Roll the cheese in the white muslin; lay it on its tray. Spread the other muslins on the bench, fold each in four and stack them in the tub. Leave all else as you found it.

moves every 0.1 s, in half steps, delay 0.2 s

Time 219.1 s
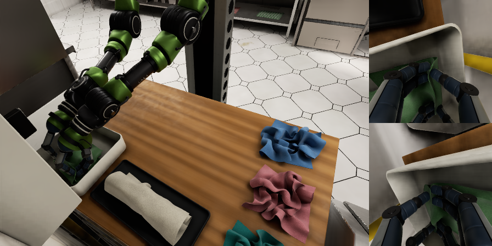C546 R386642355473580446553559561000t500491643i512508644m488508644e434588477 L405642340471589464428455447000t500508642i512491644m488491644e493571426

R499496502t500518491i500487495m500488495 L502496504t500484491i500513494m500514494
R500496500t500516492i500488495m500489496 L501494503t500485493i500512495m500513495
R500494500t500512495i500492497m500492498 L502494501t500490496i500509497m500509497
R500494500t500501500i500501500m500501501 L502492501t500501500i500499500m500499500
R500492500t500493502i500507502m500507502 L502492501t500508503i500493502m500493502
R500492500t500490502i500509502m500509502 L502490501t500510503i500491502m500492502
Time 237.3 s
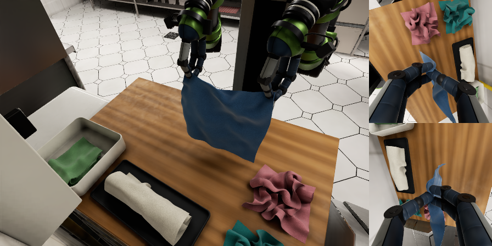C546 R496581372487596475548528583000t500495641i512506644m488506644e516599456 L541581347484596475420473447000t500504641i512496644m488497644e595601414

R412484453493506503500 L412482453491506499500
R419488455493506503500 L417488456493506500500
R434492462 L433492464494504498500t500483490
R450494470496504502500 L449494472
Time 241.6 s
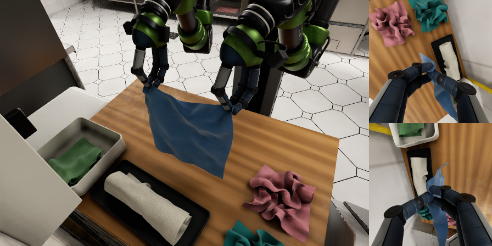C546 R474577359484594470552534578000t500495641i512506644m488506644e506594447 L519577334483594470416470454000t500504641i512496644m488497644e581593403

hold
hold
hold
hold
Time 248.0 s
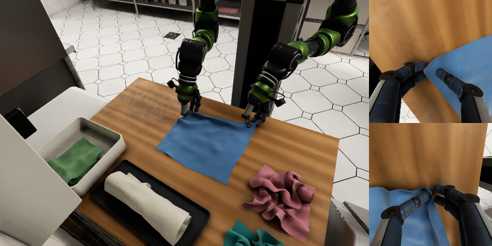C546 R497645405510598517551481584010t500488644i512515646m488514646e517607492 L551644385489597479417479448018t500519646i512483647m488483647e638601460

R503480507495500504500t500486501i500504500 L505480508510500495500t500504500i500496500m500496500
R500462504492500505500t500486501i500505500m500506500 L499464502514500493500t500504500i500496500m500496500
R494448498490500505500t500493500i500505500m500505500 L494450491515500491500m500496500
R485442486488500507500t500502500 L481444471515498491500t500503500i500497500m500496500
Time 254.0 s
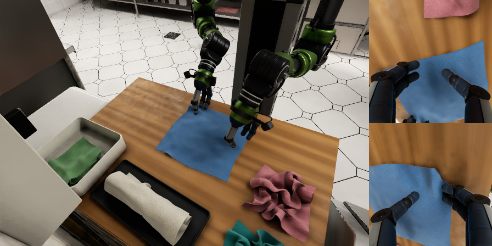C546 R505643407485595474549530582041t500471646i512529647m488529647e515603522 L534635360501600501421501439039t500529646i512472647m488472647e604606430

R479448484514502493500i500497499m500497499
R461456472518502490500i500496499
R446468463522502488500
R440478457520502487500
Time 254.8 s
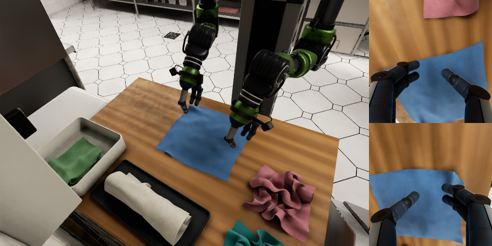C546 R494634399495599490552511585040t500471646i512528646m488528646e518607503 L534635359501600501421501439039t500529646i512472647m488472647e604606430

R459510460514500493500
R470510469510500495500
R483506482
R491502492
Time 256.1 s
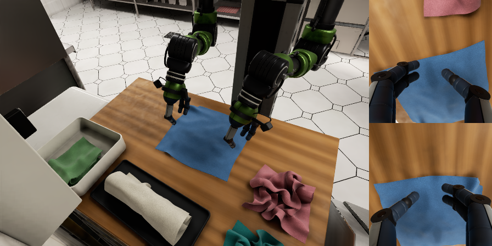C546 R485637390501600502552498585040t500471646i512528646m488528646e514606484 L534636360501600501421501439039t500529646i512472647m488472647e604606430

R496526507500498500500 L494528517
R498522506 L496522514501504498500
R500516504 L498516511
R501512503 L498512506
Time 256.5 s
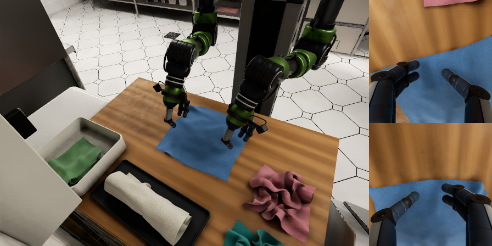C546 R484642391502600503551497586040t500471646i512528646m488528646e515607485 L533641363502600502419503441039t500529646i512472647m488472647e605606432

R499510502 L501510503
R500510500500500500500 L501512503
R502512501 L502514501
R502514501 L502514501
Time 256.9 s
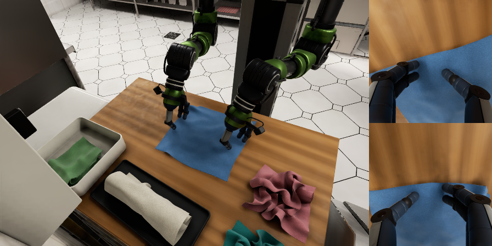C546 R484644391502600503551497586040t500471646i512528646m488528646e515607486 L532644364503600502419503442039t500529646i512472647m488472647e605606432

R501512503 L502512501
R502514504 L502510501
Lt500501500
hold
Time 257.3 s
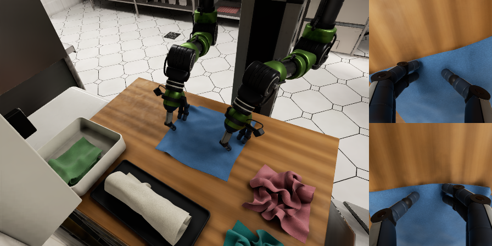C546 R483645391501600502551497586040t500472646i512528646m488528646e515607486 L532645364503600502419503442039t500528645i512472647m488472647e606606432

Rt500501500i500498500m500498500 Li500501500m500501500
Rt500504499i500497499m500497499 Lt500497500i500504499m500504499
Rt500509498i500493499m500493499 Lt500493499i500506499m500507499
Rt500512497i500491498m500491498 Lt500491498i500508498m500508498
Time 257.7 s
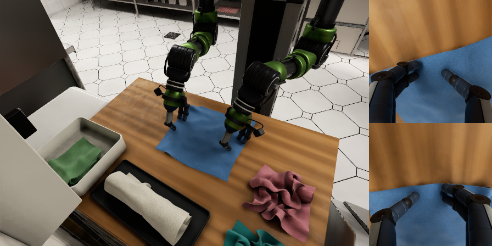C546 R483646391501600501551499586038t500472645i512527646m488528646e515607487 L532646364502600501419502442038t500528645i512472647m488472647e606606432

Rt500513497i500490498m500490498 Lt500490497i500508498m500508498
Rt500511497i500491498m500490498 Lt500491498i500507498m500507498
R501506503t500505500i500495500m500495500 Lt500496500i500504500m500504500
Rt500500502i500499501m500499501 Lt500500501i500501501m500501501
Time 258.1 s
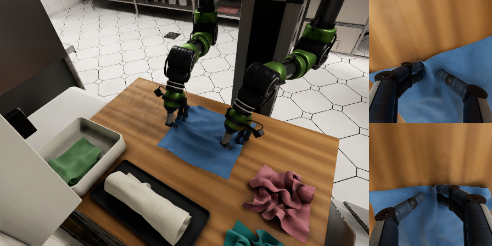C546 R484646391502600502551497586016t500485642i512518644m488518644e515607487 L532646364502600502419503442020t500518642i512481645m488481645e606606432

Rt500497503i500501502m500501502 Lt500503502i500499501
Rt500496502 Lm500499501
Rt500493503i500504502m500504502 Lt500504502i500497501m500497501
Rt500490503i500506502m500506502 Lt500506503i500495502m500495502
Rt500489503i500507502m500507502 Lt500507503
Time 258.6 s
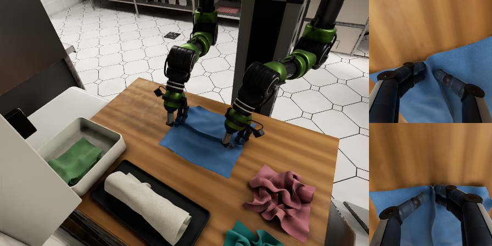C546 R484646391502600503551497586010t500488642i512515644m488515645e515607486 L532646364503600502419503442016t500516643i512483645m488483645e606606432

Rt500489503i500507502m500507502 Lt500508503i500496502m500495502
Rt500489503i500506502m500506502 Lt500508502i500496501m500496501
Rt500492503i500503501m500503501 Lt500506502i500499501m500498501
Rt500498501i500499500m500499500 Lt500505502
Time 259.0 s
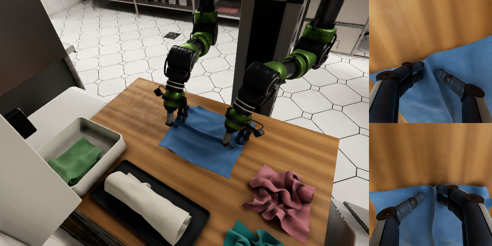C546 R484646391502600502551497586020t500482644i512519646m488519646e515607486 L532646364502600502419503442021t500518644i512480646m488480646e606606432

Rt500503500i500496499m500496499 Lt500503501
Rt500506498i500494498m500493498 Lt500498500i500503499m500503499
Lt500496499i500505499m500505499
Rt500503500i500497500m500497500 Li500504499
Rt500499502i500500501m500500501 Lt500498500
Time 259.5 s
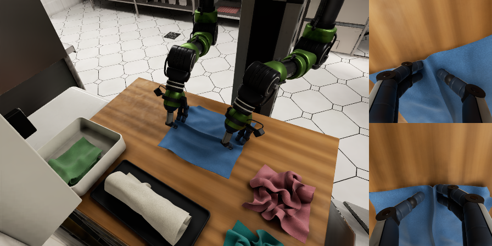C546 R484646391501600502551498586018t500483643i512518645m488518646e515607486 L532646364502600502419503442023t500520645i512479647m488479647e606606432

Rt500498502i500501501m500502501 Lt500500501m500501500
Ri500501501m500501501 Lt500501501
Rt500497502 Lm500499500
Ri500502501m500502501 Lt500502501i500499500
Rt500498502i500501501m500501501 Lt500499500i500501500m500502500
Rt500498501 Lt500496499i500504499m500504499
Rt500501500i500497500m500498500 Lt500491497i500508498m500508498
Rt500506498i500494498m500494498 Lt500484493i500513495m500513495
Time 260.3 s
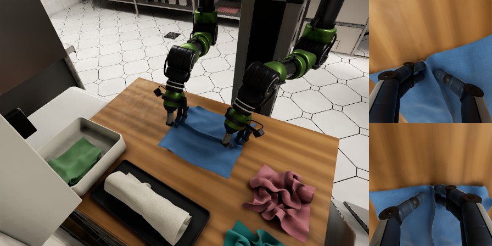C546 R483646391501600502551497586012t500486644i512515645m488515646e515607486 L532646364502600501419503442016t500516644i512483646m488483646e606606432

Rt500513495i500489496m500489496 Lt500481491i500516494m500516494
Rt500517492i500486494m500485494
Rt500513494i500489496m500489496 Lt500489495i500510497m500509497
Rt500512494i500489496m500488496 Lt500488494i500511496m500510496
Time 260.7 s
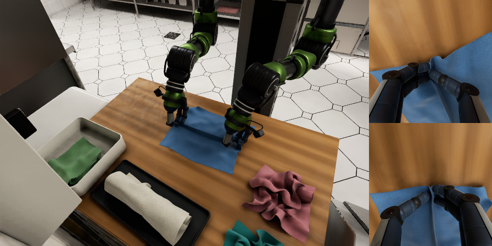C546 R484646391502600502551497586002t500491642i512510644m488510644e515607486 L532647364503600502419503442000t500506640i512491643m488493643e606606432

Rt500513494i500488496 Lt500486493i500513495m500512495
Rt500514492i500487495m500487495 Lt500485492
Rt500516491i500487494m500487494 Lt500484492m500513495
Ri500486494m500486494 Li500513494
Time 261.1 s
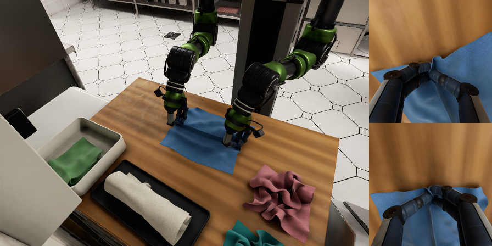C546 R484646391502600503551497586000t500494641i512507643m488507643e515607487 L532646364503600502419503442000t500506641i512492643m488493643e606606432

Li500514494m500513494
Lt500483491
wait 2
R499494502499500502500 L499492502499500502500m500514494
R499482502496502502500 L499480502496502502500
R499462502492504505500 L498460503494506506500
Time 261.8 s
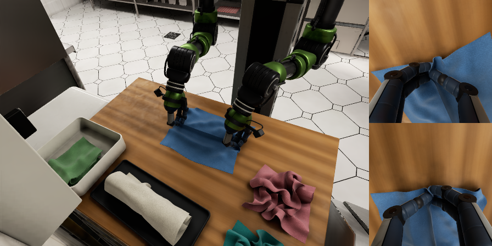C546 R484646391502600503551497586000t500494641i512507643m488507643e515607486 L532646364503600502419503442000t500506641i512492644m488494644e606606432

R498442503490506505500 L498442503494510506500i500515493m500514493
R501426506488508507500 L496428502493512507500
R503420507490512505500 L497420498492514505500
R506418509488514504500 L494416491491514503500
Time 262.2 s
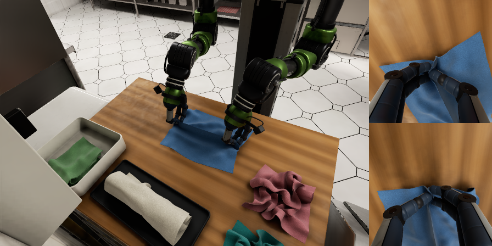C546 R483642391500600500552500586000t500494641i512506643m488506644e515607487 L532642364501600500417500444000t500506641i512493644m488494644e606607433

R510418511489516502500 L491416485492516502500
R514418516487520501500 L488418478492516502500
R517420518488522500500 L483420475493520500500
R522426526485528497500t500517491 L476426470493524500500
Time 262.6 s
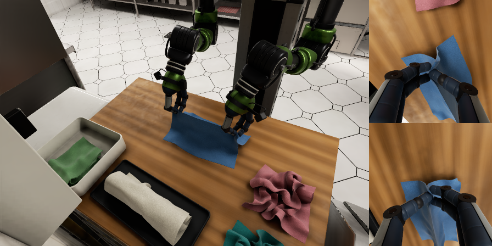C546 R484630392498600493557507582000t500494641i512506643m488506644e516607488 L531629363498600495413496450000t500506641i512493644m488494644e604606431

R528436530483534496500 L471434467492530497500
R532446535482538495500 L461446468495536497500
R536456537482542495500i500486494m500486494 L453454470496540495500t500483491
R537464538481542493500 L443462473497542493500
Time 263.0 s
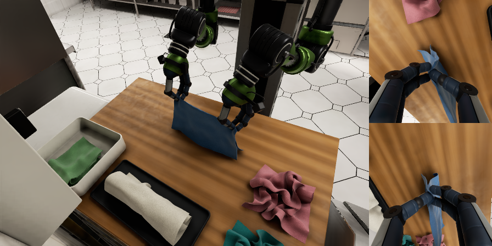C546 R487618395497599486568513572000t500495641i512507644m488506644e516607490 L527618358497600491408494461000t500506641i512493644m488494644e598604424

R538470536482542491500 L439468477497542493500
R538476536484542488500t500517490i500485493m500486493 L437474483497542493500
R539480535484542488500 L435480489496542495500
R541486533485542486500 L436484497496544495500
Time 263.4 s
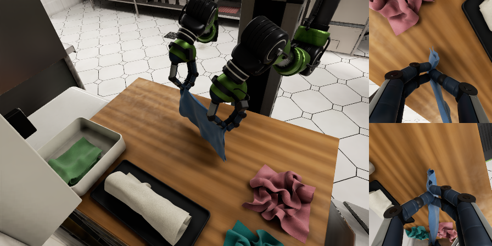C546 R492612401496597476583516553000t500495641i512507644m488506644e517607495 L519611353499599490402497483000t500505641i512493644m488494644e589600415

R542492531486542484500 L437490502496544495500
R542496527486542481500 L436496511496542495500
R544500524487540480500 L433500516496542495500
R545504522487540480500 L427504525497542493500
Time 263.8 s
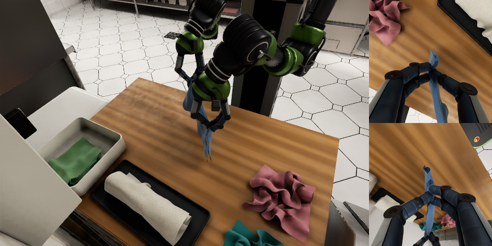C546 R498609405497595469594513532000t500495641i512506644m488506644e517607500 L509609352500599488400500506000t500505641i512493644m488494644e581596409

R545508519488538478500 L425506528499540494500
R536514518492536478500 L425512535499538494500
R524520515495534478500 L429518537498534496500
R510532514500530478500 L433530538498530496500
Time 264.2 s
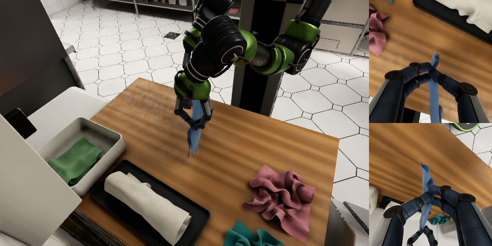C546 R505609409500593462599504510000t500495641i512506644m488506644e516607503 L498609354500599486404504528000t500505641i512493644m488494644e574592407

R499542513502526478500 L440544535498526496500
R489552517506522480500 L446552532498522496500
R482558517509518482500 L449558531498518496500
R477560521510516485500 L451558532499514497500
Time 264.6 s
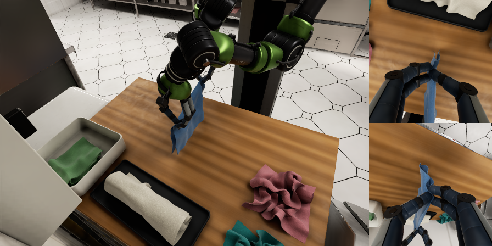C546 R507614411504592461599492492000t500495641i512506644m488506644e516606505 L487614360501599486411507544000t500505641i512493644m488494644e567588407

R474558522511516486500 L450558534499512497500
R468556524510514488500 L448558536499510497500
R463554528512514489500 L447556535500510496500
R456554531512514489500 L447554535500510496500
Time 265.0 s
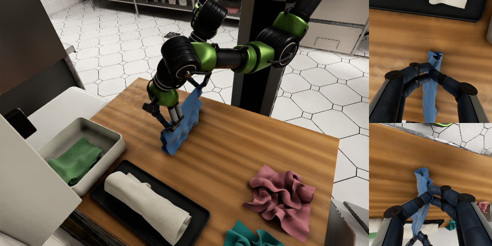C546 R504623413509593465597484482000t500495641i512506644m488505644e517606508 L478623364502599485415510552000t500505641i512493644m488494644e563586409

R453554532514512490500 L447554538502508497500
R452554534514512490500 L447552538501508498500
R451552535514512490500 L447552538503506499500
R450548534513512491500 L448548536503506499500
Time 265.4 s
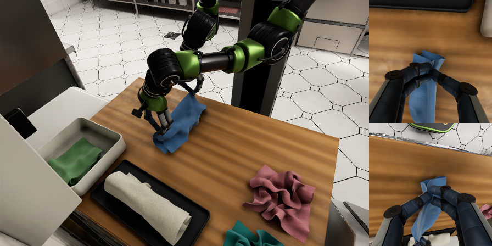C546 R497632418513595470594479474000t500495641i512506644m488505644e519606510 L470632370504599485418512556000t500505641i512493644m488494644e557582409

R452544534510510492500 L452544534m500515493
R460536529509508494500 L461536527501504498500
R469528523508506495500 L470526521
L482514513t500483490
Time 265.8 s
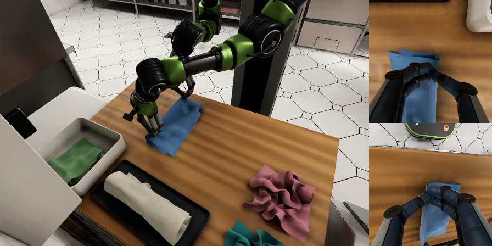C546 R489640423517596476591476467000t500495641i512506644m488506644e522606510 L461640375505599487420512559000t500505641i512493644m488494644e550576410

R493508507
hold
L502498501
hold
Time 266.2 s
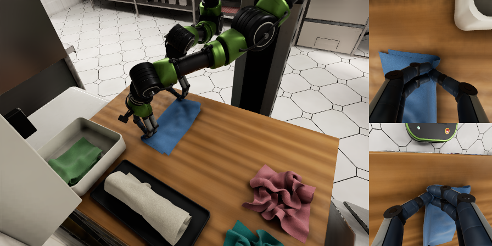C546 R485644426518596479590475464000t500495641i512506644m488506644e523606509 L457644378506599487421513560000t500505641i512493644m488494644e546571410

hold
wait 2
R499500502 L497500505
R497502505 L490500508
R493504507 L484502511
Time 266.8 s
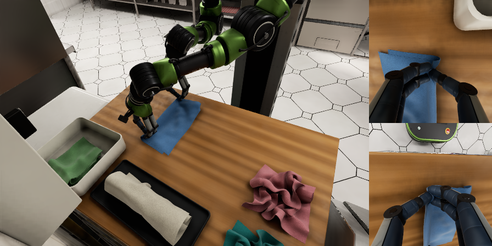C546 R485644426518596479590475464000t500495641i512506644m488506644e523606509 L457644378505599487421512560000t500505641i512493644m488494644e546571410

R493504507 L482502513
R494502506 L486502510
Lt500485492i500513494m500513494
Rt500512495i500490496m500491496 Lt500490496i500508497m500509496
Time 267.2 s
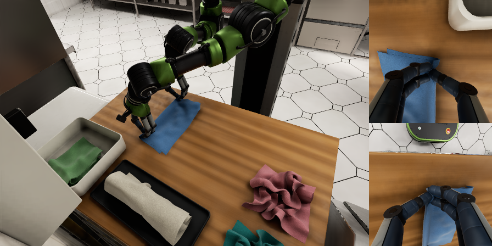C546 R484644426518596479590475464000t500495641i512506644m488506644e524606509 L454644379505599487421512560000t500505641i512493644m488494644e543567410

Rt500500501i500501500m500501500 Lt500493497i500507498m500507497
Rt500491503i500507502m500508502 L504496500t500496499i500503499m500503499
Rt500490503i500508502m500508502 Lt500504502i500498501m500497501
Rt500490503i500507502m500507502 Lt500509504i500493502m500493502
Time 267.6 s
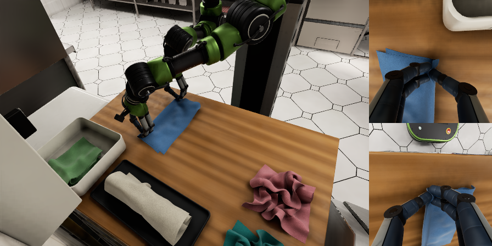C546 R483645427518596479590475464000t500494642i512507644m488507645e524606509 L453645380505599487421512560000t500505642i512493644m488493645e541566410

Rt500496502i500503501m500503501 Lt500510503i500493502m500492502
Lt500507502m500495501
Rt500498500i500503500m500503500 Lt500505500i500495500m500496500
R502496501t500497500 L502496501t500503500m500497500
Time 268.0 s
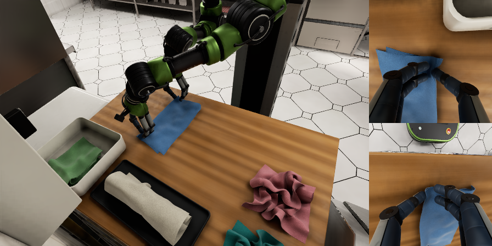C546 R483645427518596479590475464013t500484646i512515647m488514647e524606509 L453644380505599487421512560008t500513645i512488646m488488646e542566410

R499494502t500495500i500503500m500504500 L501494503t500503500i500496500m500496500
R498488503t500494500i500503500m500504500 L498488503t500504500i500496500m500496500
R495482504t500496500i500504500m500504500 L496482507t500504500i500496500m500495500
R494466506t500497500i500505500m500504500 L496464507t500505500i500496500m500495500
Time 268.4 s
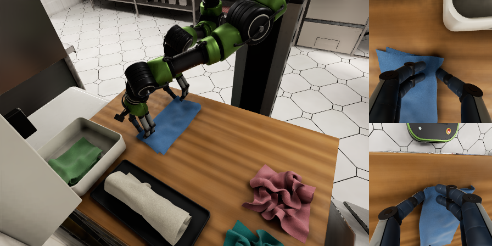C546 R483644427518596479590475464019t500481646i512517647m488517647e524606509 L453644380505599487421512560017t500518645i512483646m488484647e542566410

R493450503499498502500t500497500i500505500m500504500 L500450504501498503500i500496500m500496500
R500438493497486508500 L519438496502490504500t500503500m500497500
R505434482496474514500m500502500 L541434488501482506500t500502500i500497500m500498500
R511442472495464518500i500501500 L560444481503474507500m500498500
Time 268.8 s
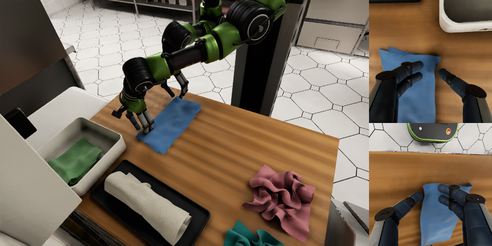C546 R482640427518596479590475464028t500476646i512522647m488522647e524606508 L452640381505599487421512560028t500523645i512478646m488478647e542566410

R514454466494458520500t500499500i500501500m500501500 L569454478503470507500t500501500
R515468465494456520500m500501500 L573466478503466507500
R517476463495456518500t500499500i500501500m500502500 L577474476503466507500t500501500i500499500m500499500
R518482461498456518500i500501500 L580482475503464507500t500501500
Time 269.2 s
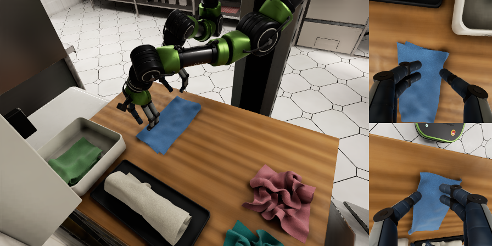C546 R483631424513597479596482479032t500475646i512524647m488524647e522606506 L459631378503599488414508551032t500525646i512476646m488476647e551578412

R520486458498456518500t500498500i500502500m500502500 L584488473506464506500t500502500i500498500m500498500
R525492454499454516500 L589492472506462506500
R529494452500454514500i500502500 L598494470506460506500t500502500
R531496448503454514500i500501500m500501500 L603496469506460506500t500501500i500499500m500499500
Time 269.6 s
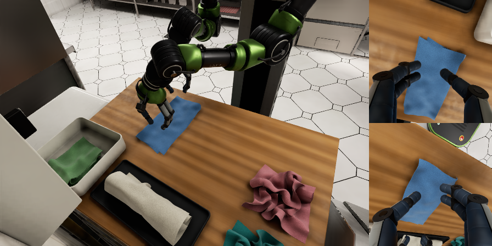C546 R485628418509598480600492503035t500474646i512525647m488526647e520606505 L470628375501600491406504534035t500526646i512475646m488475647e562587413

R535494446504454512500t500499500i500501500m500501500 L608496469506458506500t500501500i500499500m500499500
R538494441504454512500i500501500 L610496469506458506500i500499500m500499500
R542496439503452509500t500498500i500502500m500502500 L614496466506456506500t500501500i500498500m500498500
R545496437503452509500i500501500 L617496466506454506500t500501500
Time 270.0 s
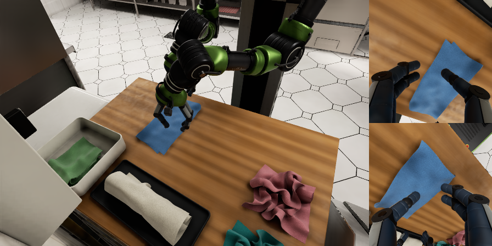C546 R489627410506598483596499528037t500472646i512527647m488527647e519607502 L486627370499600494401500513038t500528646i512473647m488473647e574595415

R549498434505452508500i500501500 L620498465507454504500t500502500
R555498433506454506500i500501500 L621498466505454503500
R559498431504456505500t500499500m500501500 L621498466505454503500i500499500m500499500
R563498428502458504500i500501500 L620500465506452502500
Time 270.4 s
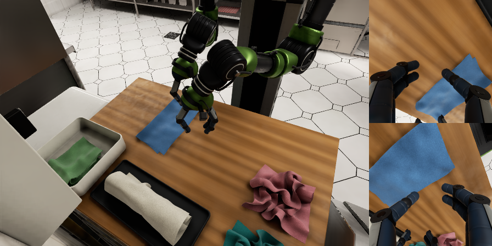C546 R496627400504599487586503552041t500470646i512528647m488528647e517607495 L503627365496600497401496488041t500529646i512472647m488472647e587601419

R569500426502458504500t500499500i500501500m500501500 L617500466506452502500t500501500i500499500m500499500
R576502423503460502500i500501500 L616502467506452502500i500499500m500499500
R582504420504460500500t500499500i500501500m500501500 L616504467506452502500t500501500i500499500m500499500
R588506419504462500500i500501500 L613508468507452500500i500499500m500499500
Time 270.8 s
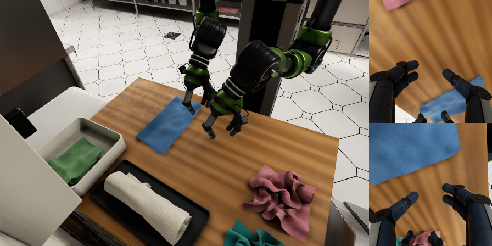C546 R505627389504599491571504570042t500470646i512529647m488529647e517607486 L522627359495600499407495463043t500530646i512471647m488471647e597604424

R593508417503464499500 L611510467507452500500
R595508418503466499500 L606510468506454499500
R593508422501470498500t500499500i500501500m500501500 L599510471506458499500t500501500i500499500m500499500
R579506436501476498500 L582508479504466498500
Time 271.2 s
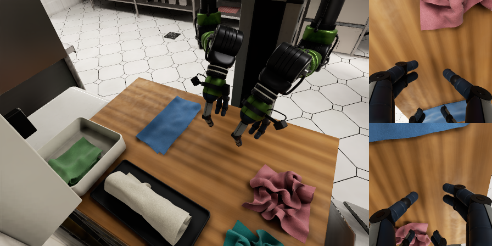C546 R518628376505600495555502584044t500469646i512530647m488530647e519605474 L540628354494600501420496440044t500531646i512470647m488470647e605606428

R562506452501482498500 L562506485504474498500
R539502473 L539502492501484498500
hold
R507498497498498499500
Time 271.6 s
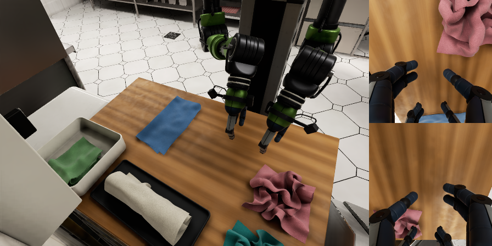C546 R532629365506600497542500591045t500468646i512531647m488531647e522602464 L554629350493600503433498425046t500532646i512469647m488469647e609607431

hold
R499500502
hold
hold
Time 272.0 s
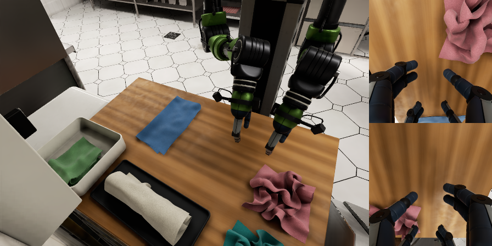C546 R534630363506600497540500592045t500468646i512531647m488531647e523601462 L556629349494600503436498423046t500532646i512469647m488469647e609607432

B500494500
B500484500
B500471500
B500460500
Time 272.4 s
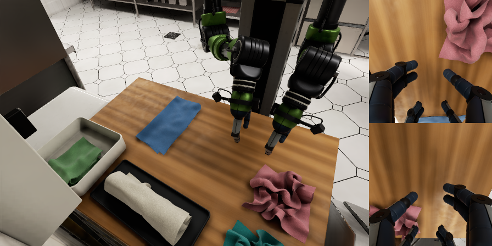C546 R534630364506600497540500592045t500468646i512531647m488531647e522601462 L556630350493600503436498423046t500532646i512469647m488469647e608607432

B500449500
B500441500
B500436500
B500433500
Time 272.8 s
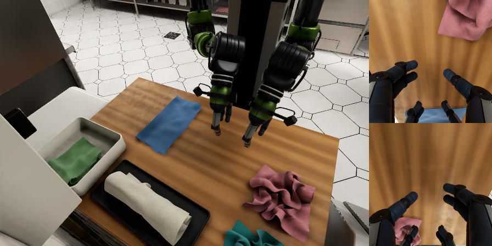C546 R518630373506600497540500592045t500468646i512531647m488531647e509601470 L540629359494600503436498423046t500532646i512469647m488469647e595607440

B500431500
B500432499
B500435499
B500441500
